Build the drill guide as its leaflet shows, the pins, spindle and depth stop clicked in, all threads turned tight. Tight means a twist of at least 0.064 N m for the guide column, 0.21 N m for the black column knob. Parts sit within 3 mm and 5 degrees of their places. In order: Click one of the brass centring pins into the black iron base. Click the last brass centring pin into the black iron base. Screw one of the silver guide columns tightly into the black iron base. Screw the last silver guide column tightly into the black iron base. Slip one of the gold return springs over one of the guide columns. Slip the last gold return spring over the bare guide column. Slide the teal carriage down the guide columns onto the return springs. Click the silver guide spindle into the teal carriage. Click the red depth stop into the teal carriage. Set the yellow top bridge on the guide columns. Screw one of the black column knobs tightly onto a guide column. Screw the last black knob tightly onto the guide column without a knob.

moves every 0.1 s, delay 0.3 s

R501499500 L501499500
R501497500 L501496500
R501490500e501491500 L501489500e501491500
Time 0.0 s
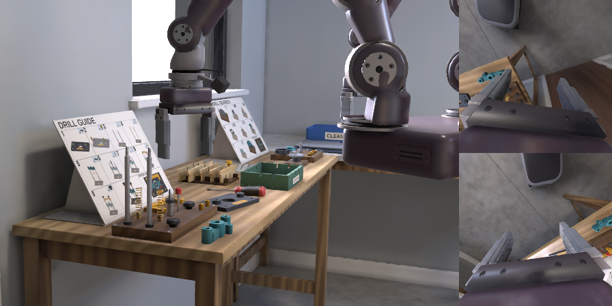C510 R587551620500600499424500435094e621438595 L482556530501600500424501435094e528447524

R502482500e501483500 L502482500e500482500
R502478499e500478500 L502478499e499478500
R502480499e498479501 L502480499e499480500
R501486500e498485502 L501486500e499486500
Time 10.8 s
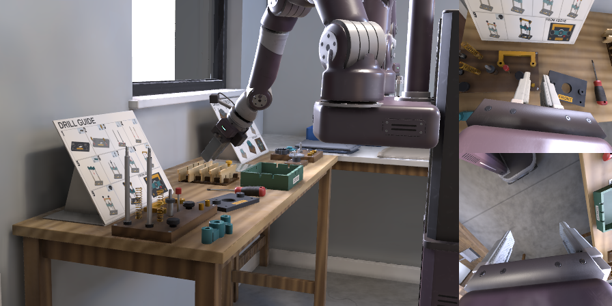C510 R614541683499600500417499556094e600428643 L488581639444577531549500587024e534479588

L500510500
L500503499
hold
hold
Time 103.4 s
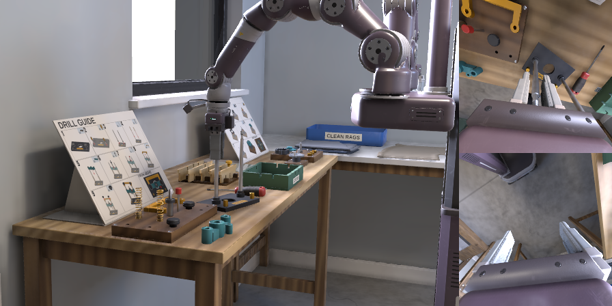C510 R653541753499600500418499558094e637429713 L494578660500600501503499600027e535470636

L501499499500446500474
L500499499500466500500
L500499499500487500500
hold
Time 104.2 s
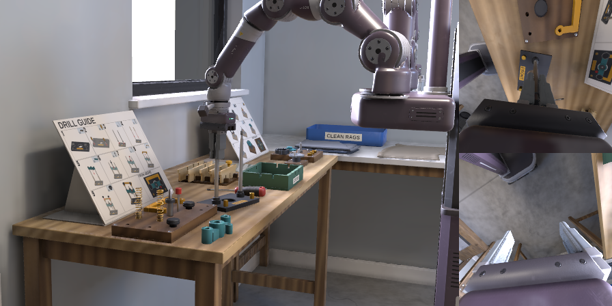C510 R653541753499600500418499558094e637429713 L494578660500600500422500562012e535470636

L500499499500555500500
L500499499500555500500
L500499499500552500500
L500499499500537500500
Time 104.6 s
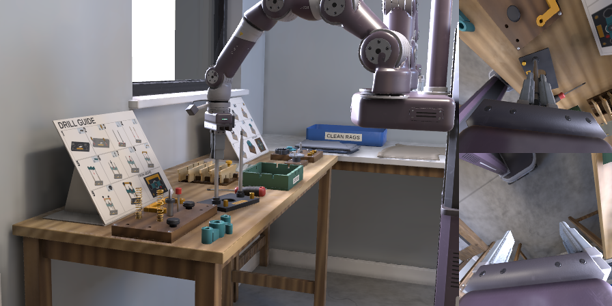C510 R653541753499600500418499558094e637429713 L495578660500600500479500598012e535470636

L500499499500520500500
L500499500500509500500
hold
hold
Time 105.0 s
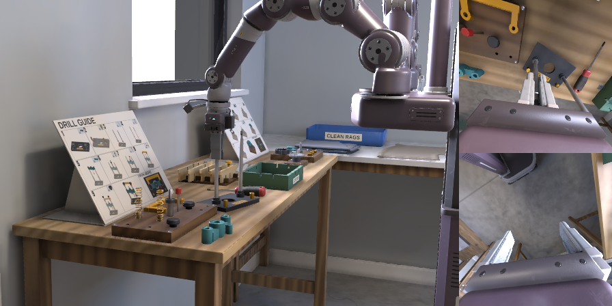C510 R653541753499600500418499558094e637429713 L494578660500600500533500595012e535470636

L501499500500500500515
hold
hold
hold
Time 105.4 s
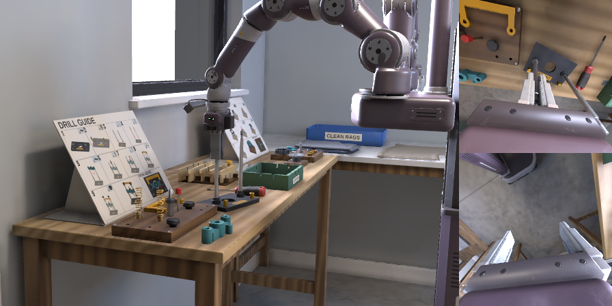C510 R653541753499600500418499558094e637429713 L494578660500600500535500594013e535470636

hold
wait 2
L500500498501477500500
L500499498501455500500
L501499498500445500500
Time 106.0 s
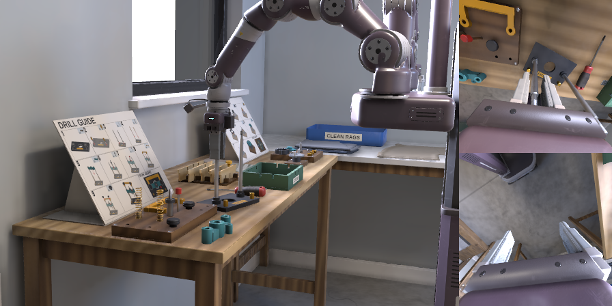C510 R653541753499600500418499558094e637429713 L495578660500600500535500594027e535470636

L501499498500445500500
L501499498500445500500
L500499499500444501500
L500499499500444501500
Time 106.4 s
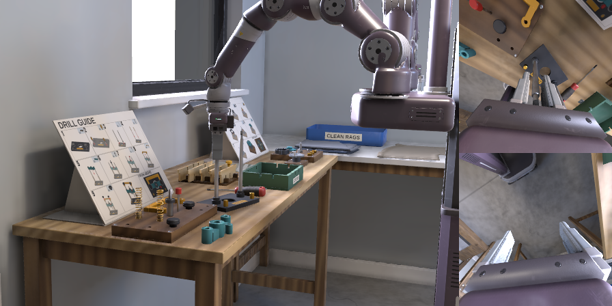C510 R653541753499600500418499558094e637429713 L495578660500600500474500597027e535470636

L500499499500445500500
L501499499501444500500
L501500499501444500500
L501500498500445500500
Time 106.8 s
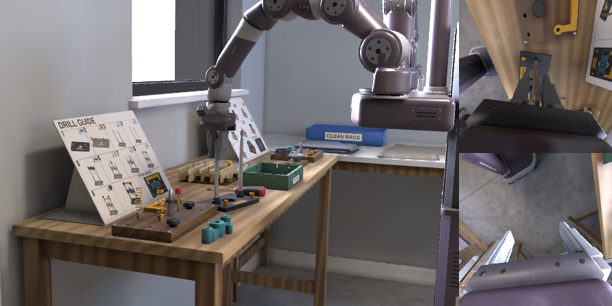C510 R653541753499600500418499558094e637429713 L494578660499600500412499547027e535469636

L500499498500445500500
L500499499501445500500
L500499499501444500500
L501499499500444500500
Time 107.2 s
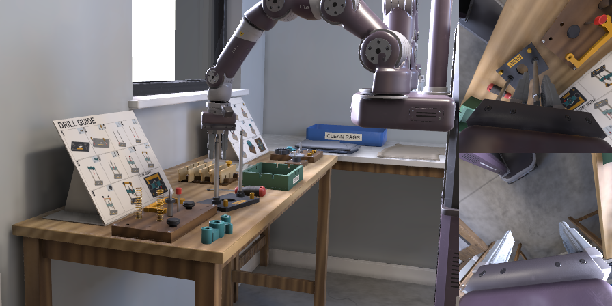C510 R653541753499600500418499558094e637429713 L495578660500600499405499468027e535470636

L501499499500445500500
L501499499501445500500
L500499499501444500500
L500499499500444500500
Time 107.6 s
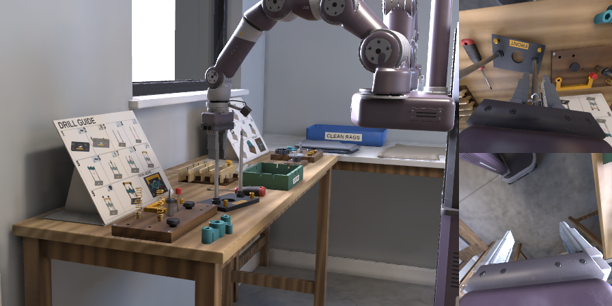C510 R653541753499600500418499558094e637429713 L495578660500600499459499409027e535470636

L501500499500449500474
L501500499500468501500
L501499498500487501500
L501499498500498500500
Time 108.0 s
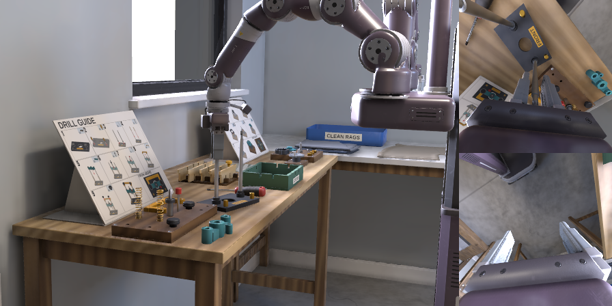C510 R653541753499600500418499558094e637429713 L494578660501600499537499407026e535470636

L501499498500504500500
L501499498500525500500
L501499498499548500500
L501499498499559500500
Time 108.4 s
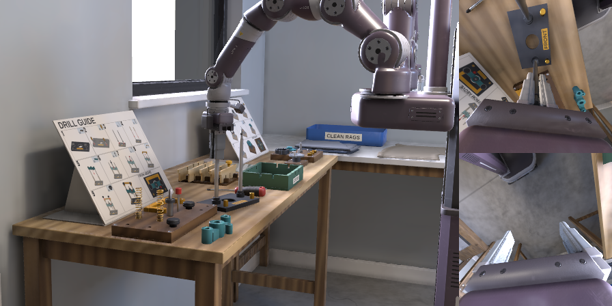C510 R653541753499600500418499558094e637429713 L494578660500600500555500416012e535470636

L501499498499561499500
L501499498499561499500
L501499498499561500500
L501500498498561500500
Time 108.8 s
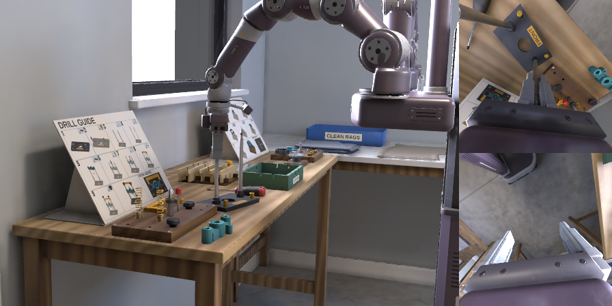C510 R653541753499600500418499558094e637429713 L494578660499600500491500400012e535470636

L500500499498561500500
L500500499499561501500
L500500499499561501500
L501500499499561501500
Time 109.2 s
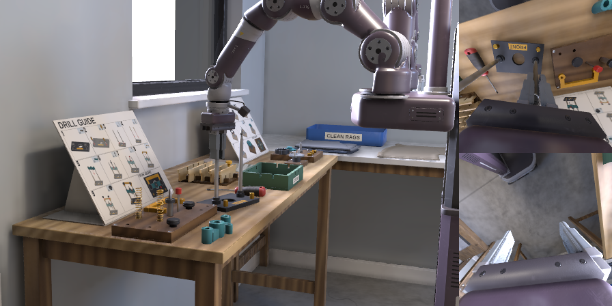C510 R653541753499600500418499558094e637429713 L495578660500600501417501445012e535470636

L501500500499561501500
L501500500500561501500
L502500500500561501500
L501500499500561501500
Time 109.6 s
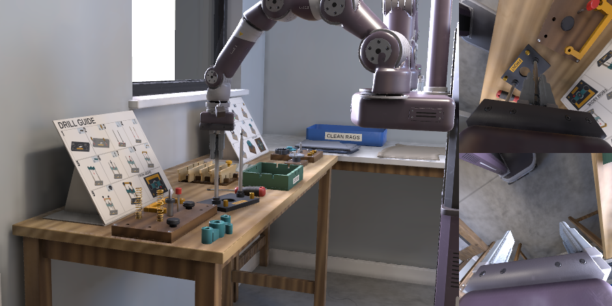C510 R653541753499600500418499558094e637429713 L494578660500600500404500530012e535470636

L501500499500561500500
L501500498500561500500
L501500498500558500500
L501500499500541500500
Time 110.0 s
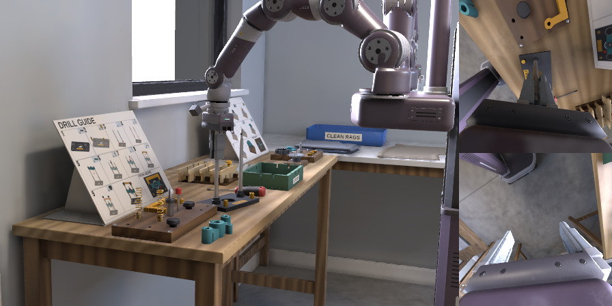C510 R653541753499600500418499558094e637429713 L494578660500600500463500593012e535470636

L501500499500522500500
L501500499500509500500
hold
hold
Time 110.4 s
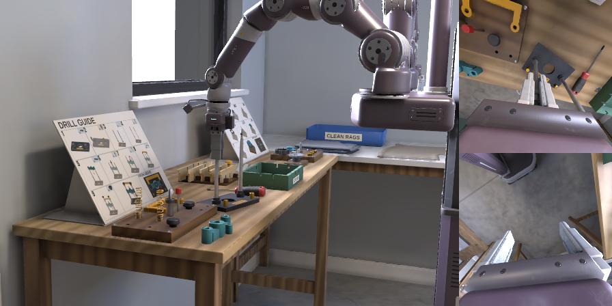C510 R653541753499600500418499558094e637429713 L495578660500600500530500595012e535470636

L500500499500500500515
hold
L500499499
hold
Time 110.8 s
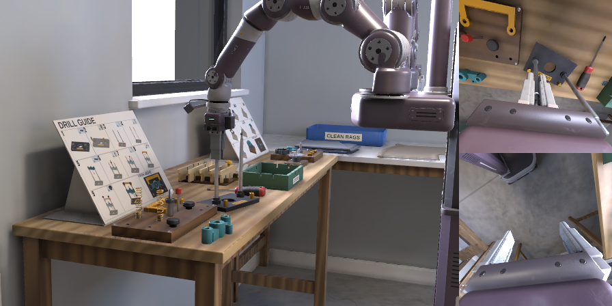C510 R653541753499600500418499558094e637429713 L495578660500600500535500594014e535470636

L501497498
L501491498
L500482499
L500468499
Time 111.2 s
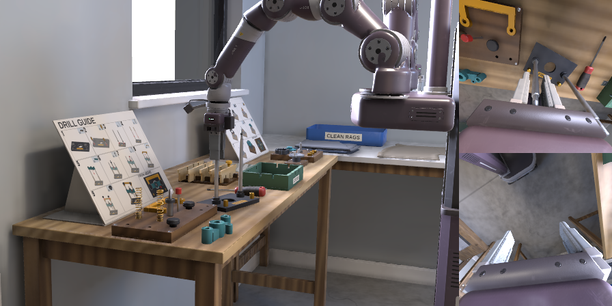C510 R653541753499600500418499558094e637429713 L495578660500600500535500594027e535470636

L500458498
L496457491501497503500
L490464481502493507500
L481478468503487514500
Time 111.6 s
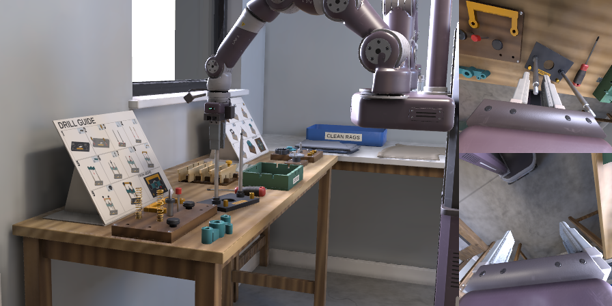C510 R653541753499600500418499558094e637429713 L494566660500600501535500594027e539461634

L472492456504482519510
L468505449504480522500
L468513448502480523500
L471517453501482521500
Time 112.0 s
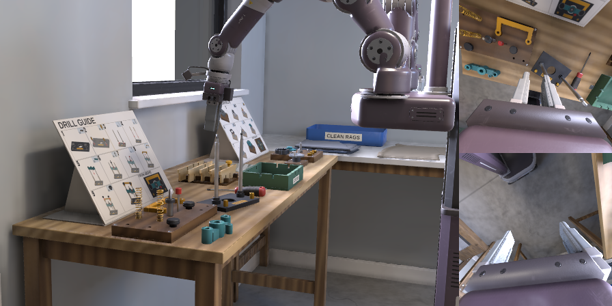C510 R653541753499600500418499558094e637429713 L487556648481598503518501598037e543452625

Re500499500 L473519457500484520500e511536483
L473520454498483521500
L472521451497482522500
L473521449495482522500
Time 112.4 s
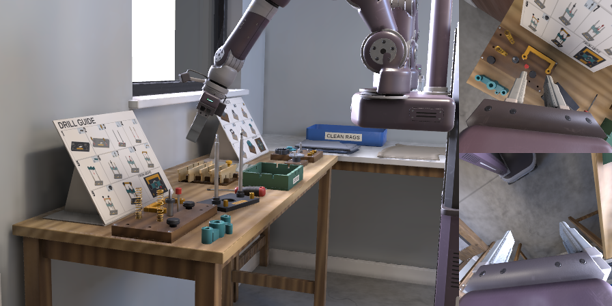C510 R653541753499600500418499558094e637429713 L474564627453588496491500600037e545460617

Re500499500 L474521450494483521500e500551491
Re500499500 L479520459495486518500e490537496
Re500499500 L484519472496491514500e488530498
Re500499500 L492515484497495508500e491522500
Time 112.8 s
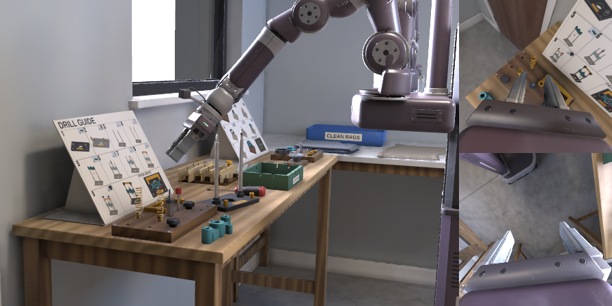C510 R653541753499600500418499558094e637429713 L464573606433570475466501594037e550484611

L498510493e493511501
L501505498
L501502500
hold
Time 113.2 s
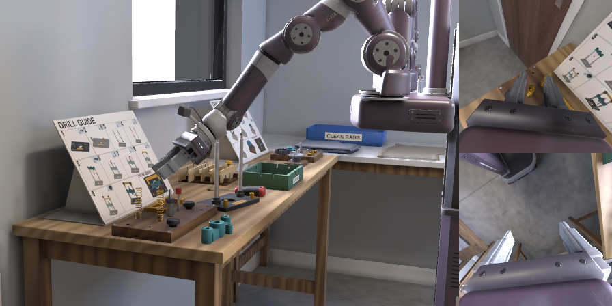C510 R653541753499600500418499558094e637428714 L459580598428561466458500591037e546492610

hold
hold
hold
L501503499
L502508499500499501500
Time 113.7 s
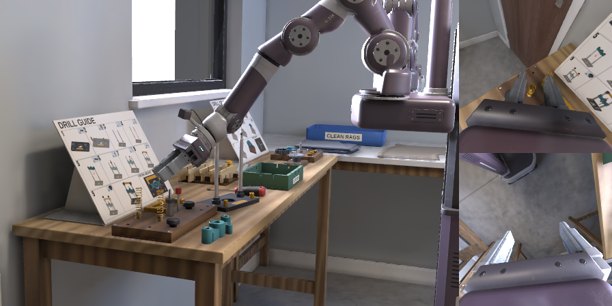C510 R653541753499600500418499558094e637428714 L459580598428560466458500591037e545493610

L503516499e493510502
Re500498501 L503522500e493515502
L502523500
L501520500
L501513499
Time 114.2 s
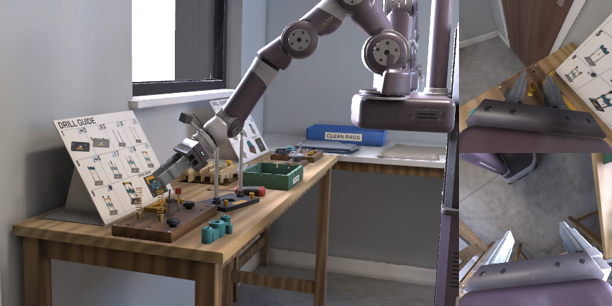C510 R653541753499600500418499558094e638428714 L460585598428560466457500590037e543497611

L501506499
hold
hold
L501500500500500500476
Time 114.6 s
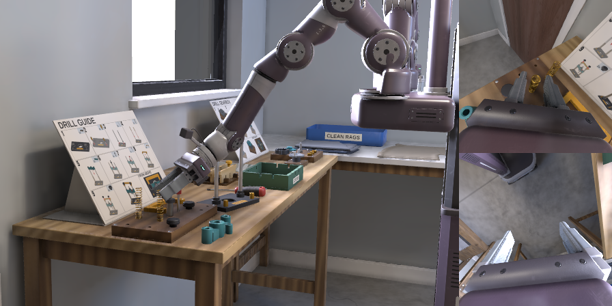C510 R653541753499600500418499558094e638428714 L460593598428560465457500590037e542502611

hold
hold
hold
hold
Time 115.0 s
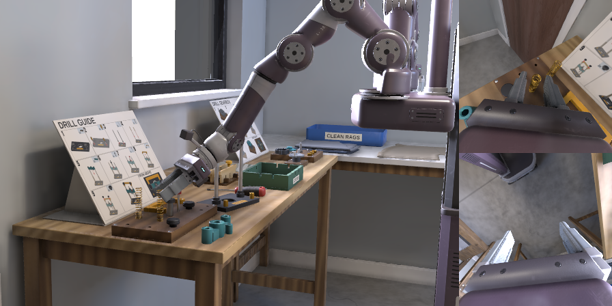C510 R653541753499600500418499558094e638428714 L460593598428560465457500590019e542503611

L500497499500500500495
L500495499
L501490499
L501483499
L500477499
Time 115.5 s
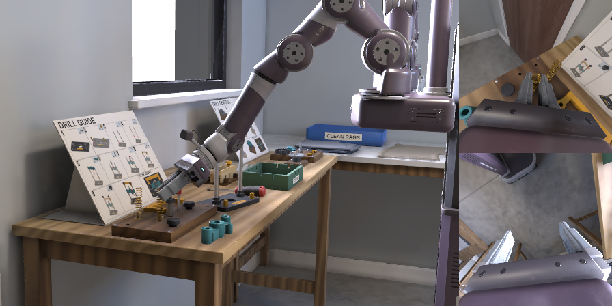C510 R653541753499600500418499558094e638428714 L460592598428560465457500590017e542502611

Re500500501 L501475499e500475500
L501479499e499478500
L500485500
L500492500
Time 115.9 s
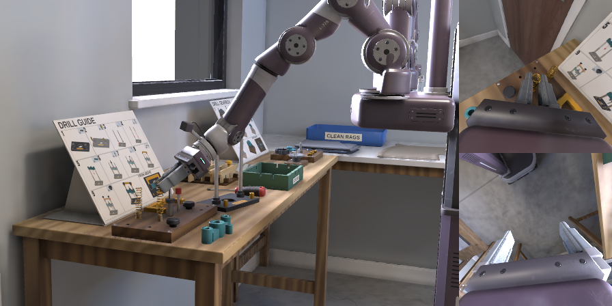C510 R653541753499600500418499558094e638428714 L460585598428560466457500590017e543494611

hold
L500499499
hold
L500498499
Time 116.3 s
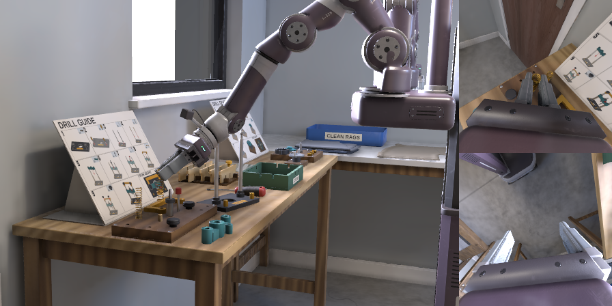C510 R653541753499600500418499558094e638427715 L460580599428560465457500590017e544490611

L501492500
L502485501500501500500
Re497505495 L506475509500503500500e507476502
Re498504495 L512467519500505500500e511467506
Re499503498 L519464532500508500500e517463510
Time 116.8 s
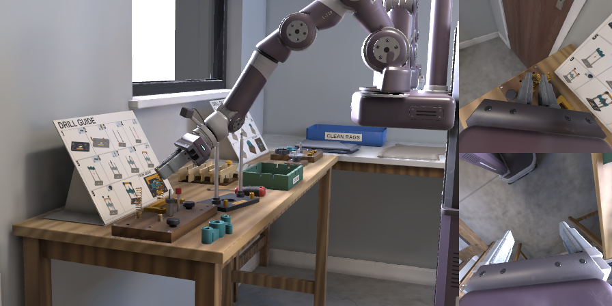C510 R653541753499600500418499558094e638427715 L460578599428560466457500590017e544488611

Re500501500 L523464542500511500500e521462512
Re500502499 L526467547500513500500e525466511
L527467548500513499500
L528468548500514499500
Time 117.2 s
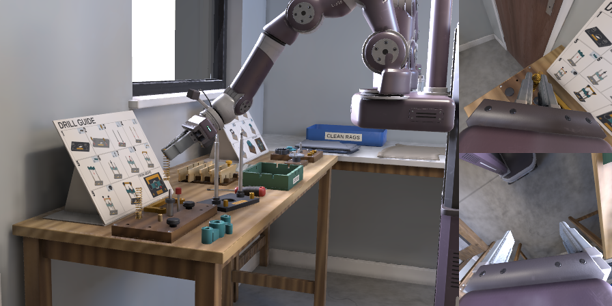C510 R653541753499600500418499558094e637429713 L466565609424560473466500594017e551473615

Re500501500 L528468549500515500500e524469508
Re500501500 L528468549501515500500e518466509
L527469550501515499500
L528475551500516499500
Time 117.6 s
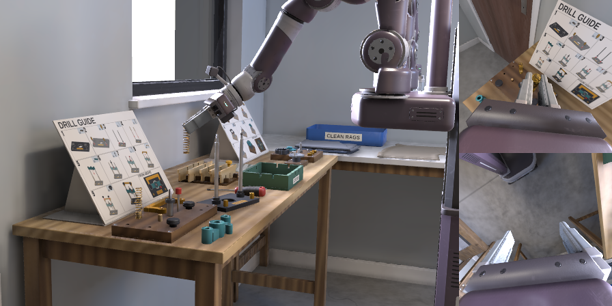C510 R653541753499600500418499558094e637429713 L477551629421560487485500599017e562460618

L530482552500517500500
L532489554501518500500
L532495555501518499500
L532498555500518499500
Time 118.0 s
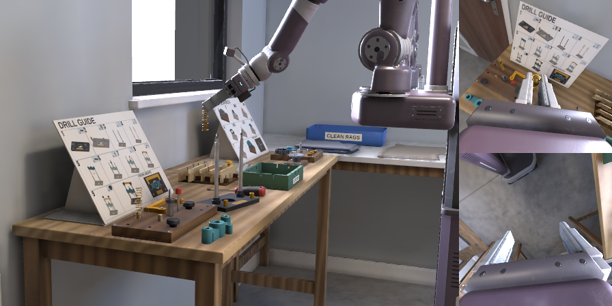C510 R653541753499600500418499558094e637429713 L489539651420560505507500600017e571450622

L530500552500517499500
L525504541501514500500
L517507528501510500500
L509508514
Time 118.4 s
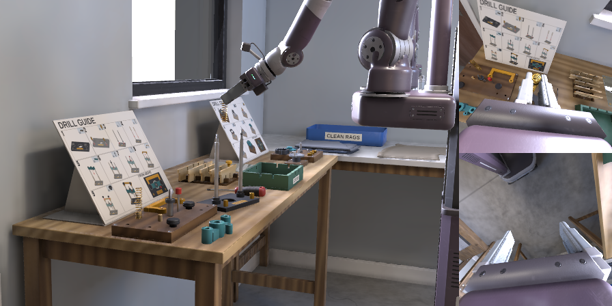C510 R653541753499600500418499558094e637429713 L502537673424560524531500595017e575449626

L503507505
hold
L500501499
hold
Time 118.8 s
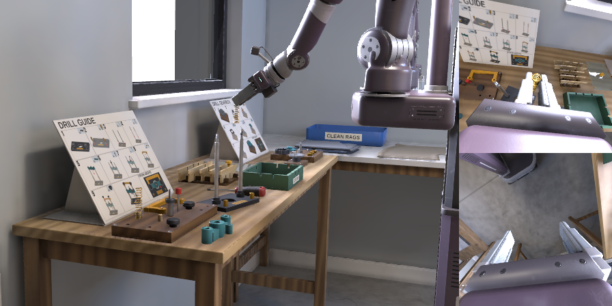C510 R653541753499600500418499558094e637429713 L508540684427560533541500591017e576452629

hold
Re498505495 L502501499
L505502499500500499500
Re499503497 L508504498e501498502
L509505498e500497504
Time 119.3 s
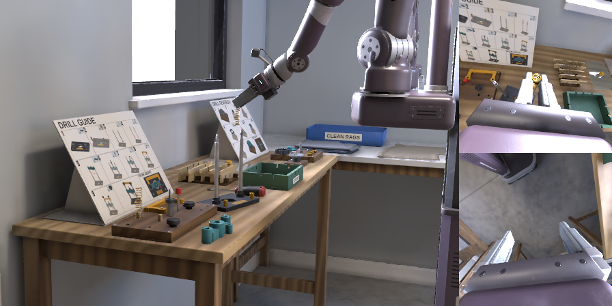C510 R653541753499600500418499558094e637430712 L508541684427560533542500591017e576453629

L506508499e499501505
L503507500e497503505
L501508500e496502506
Re501500501 L500508499500501499500e496503506
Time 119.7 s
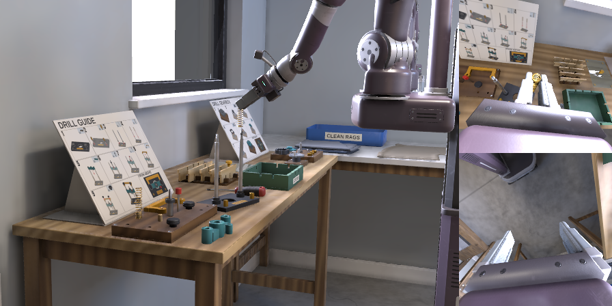C510 R653541753499600500418499558094e637430712 L511543684428561533542499591017e576453630

L499509499
L500510499
L500511499
L500511498
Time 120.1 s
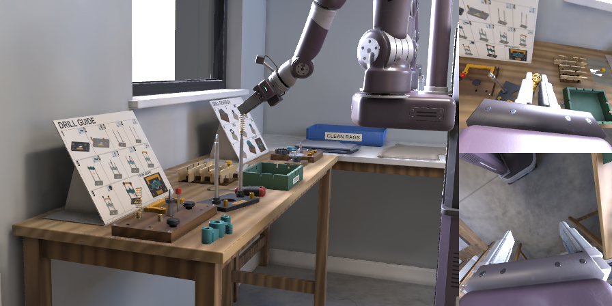C510 R653541753499600500418499558094e637430712 L512547684428561534542500591017e574454632

L500508499
L500505499
hold
hold
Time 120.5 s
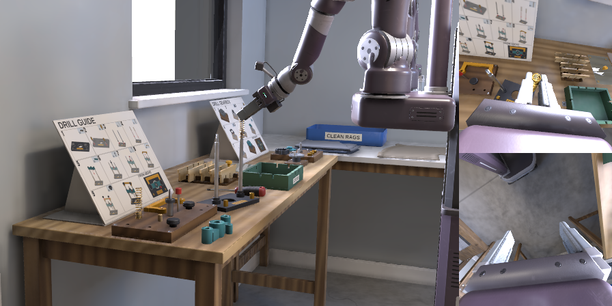C510 R653541753499600500418499558094e637430712 L511551684428561534542499591017e574457634

hold
hold
L500504499
L500511499
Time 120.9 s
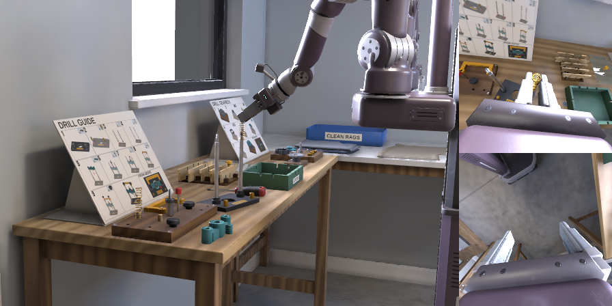C510 R653541753499600500418499558094e637430712 L512552684428561534542500591017e573458634

L500520499
L500527499
L500532500
L500533500
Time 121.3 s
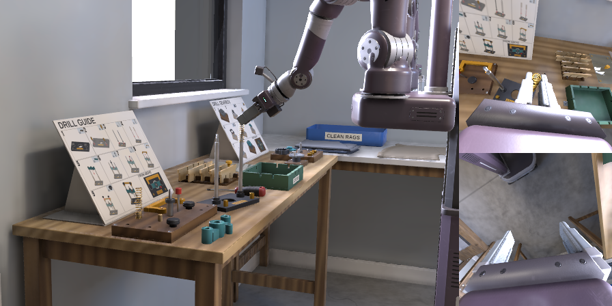C510 R653541753499600500418499558094e637430712 L511555684428561534542499591017e572461636

L501534500
L500534500
L500534500
L500533500
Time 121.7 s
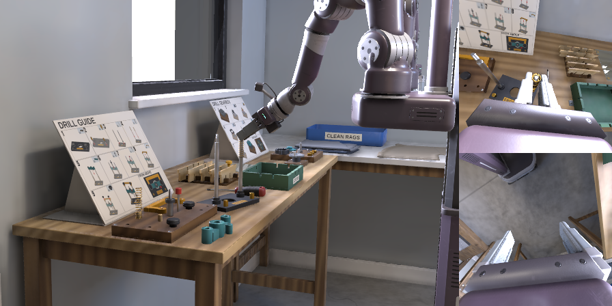C510 R653541753499600500418499558094e637430712 L512569684428561533542500591017e569473641

L500530500
L500526500
L500519500
L500513500
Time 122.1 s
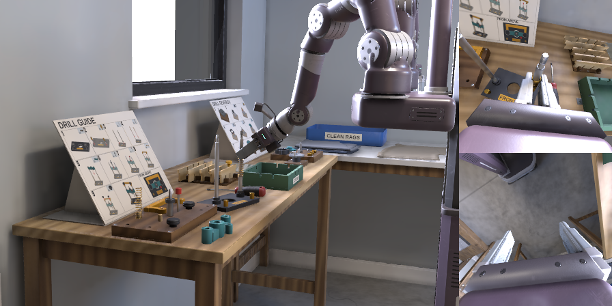C510 R653541753499600500418499558094e637430712 L512584684428561533542500591017e566485644

L500507500
L500504500
hold
hold
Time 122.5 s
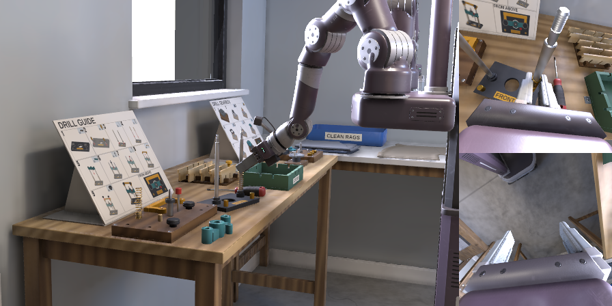C510 R653541753499600500418499558094e637430712 L512591684428561533542500591017e565490646

hold
L500503500500500499516
hold
hold
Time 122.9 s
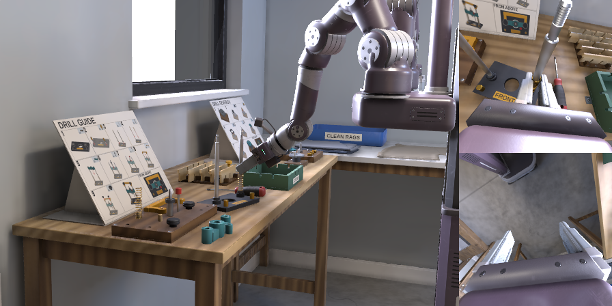C510 R653541753499600500418499558094e637430712 L512591684428560533542500591017e565491646

hold
L502497497
L507495495
L514491493
